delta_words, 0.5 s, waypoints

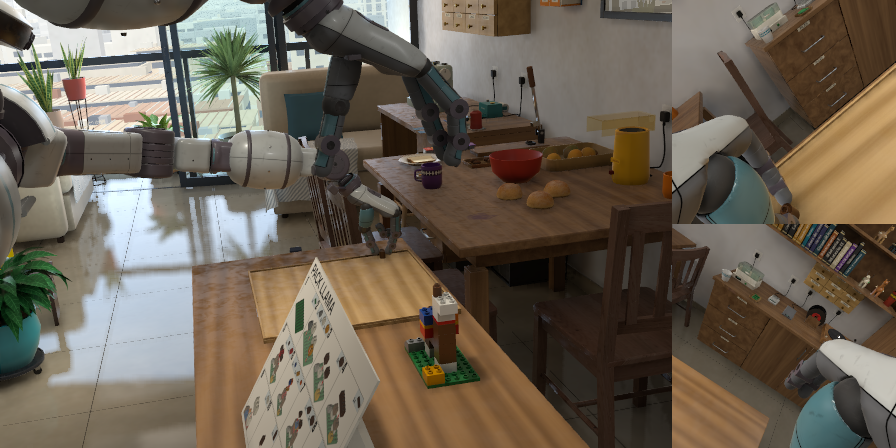R 41 185 828, 0 100 0, 98 0 21, 119, tips 21 -14 152, 30 130 154, 6 130 155. L 70 648 1825, 0 100 0, -100 0 -2, 3, tips 21 -40 153, 24 -72 155, 9 -54 93. Base. Camera 684, -2 30 95, 100 7 0

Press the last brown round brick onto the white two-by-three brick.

R right 0t500500500 L right 2 up 14 near 14 cw 2 close 3t501487497i502512496m500500492 B500500500
